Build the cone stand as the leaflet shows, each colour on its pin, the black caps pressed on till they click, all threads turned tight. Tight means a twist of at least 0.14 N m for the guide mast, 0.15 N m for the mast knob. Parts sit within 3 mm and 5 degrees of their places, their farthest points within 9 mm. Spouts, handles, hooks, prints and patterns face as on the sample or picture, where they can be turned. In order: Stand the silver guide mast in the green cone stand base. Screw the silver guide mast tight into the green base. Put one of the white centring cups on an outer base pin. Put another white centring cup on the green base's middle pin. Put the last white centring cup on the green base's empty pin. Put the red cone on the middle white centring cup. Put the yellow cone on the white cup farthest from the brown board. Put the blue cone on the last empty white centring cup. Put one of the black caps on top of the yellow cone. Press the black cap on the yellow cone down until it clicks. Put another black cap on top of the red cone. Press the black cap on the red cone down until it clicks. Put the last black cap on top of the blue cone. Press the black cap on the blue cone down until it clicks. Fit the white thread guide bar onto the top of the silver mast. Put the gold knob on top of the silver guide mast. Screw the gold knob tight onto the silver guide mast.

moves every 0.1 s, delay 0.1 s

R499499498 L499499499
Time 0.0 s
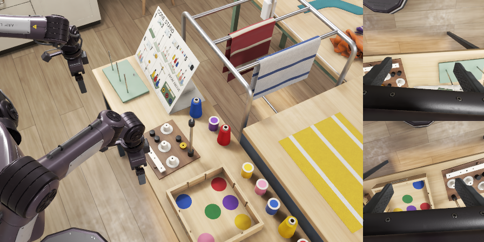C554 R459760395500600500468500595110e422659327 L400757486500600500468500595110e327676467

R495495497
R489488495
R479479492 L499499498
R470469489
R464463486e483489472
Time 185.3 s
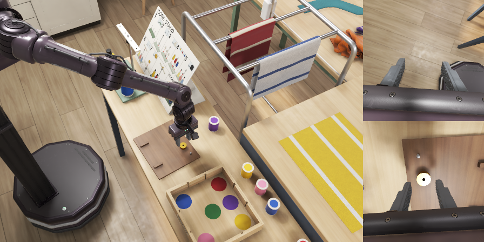C554 R496824459500600500417500444042e439705445 L281804622531591529567500426064e226676581

R499519500
R499515500
R499510500
hold
hold
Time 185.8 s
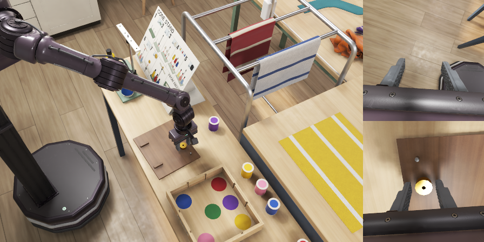C554 R496831459500600500417500444042e439711450 L281804623531591528567500426064e226676581

hold
R499500499499500500476
hold
hold
R499499500
hold
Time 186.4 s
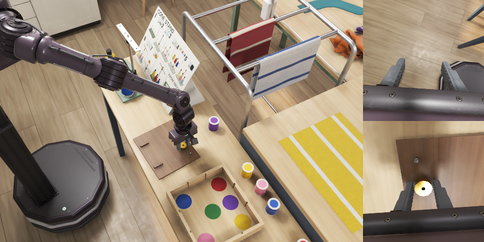C554 R496832459500600500417499444029e439711450 L281804623531591528567500426064e226676581

hold
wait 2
R499488499
R498475501500499499500
R495461506501493500500
R490452514500485500500
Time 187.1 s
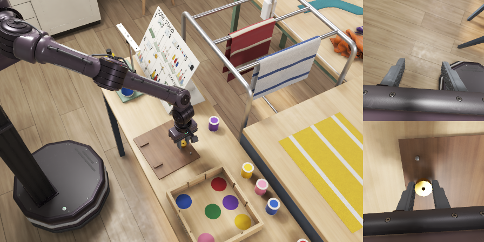C554 R495824460500600500418500442029e439703443 L281804623531591528567500426064e226676581

R483453526500474500500
R477458537500464501500
R475461542500460501500
R475462542500459500500
R475462541500460500500
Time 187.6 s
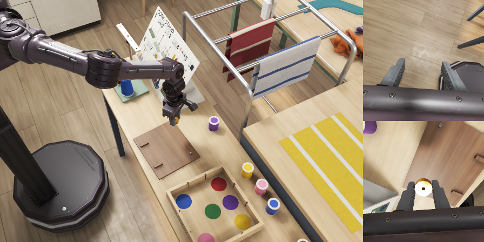C554 R485801478500600500465500406029e438690436 L281804623531591528567500426064e226676581

R475462541500460501500
R475462541500459501500
R475462542500459500500
R474463542500459500500
R473466543500459500500e506479526
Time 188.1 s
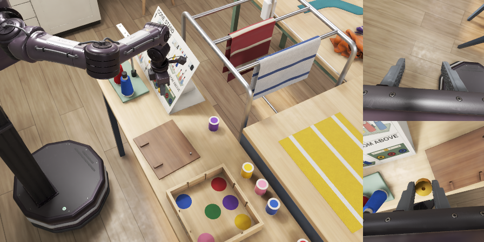C554 R471780501501600500542500409029e439682441 L281804623531591529567500426064e226676581

R473470545500459500500e506477532
R472473547500459500500
R470478548500458501500
R470482549500458501500
R470487551500458500500
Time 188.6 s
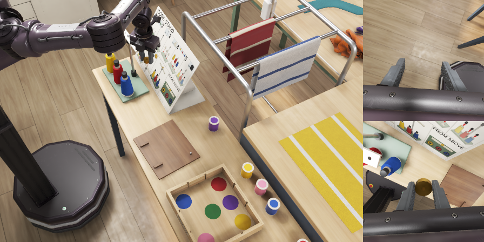C554 R456765527500600500595500468029e442672461 L280804623531591528567500426064e226676581

R470490551501459500500e495486550
R470493548501462500500
R473495543501466500500
R480497532500474500500
R488498519500484500500
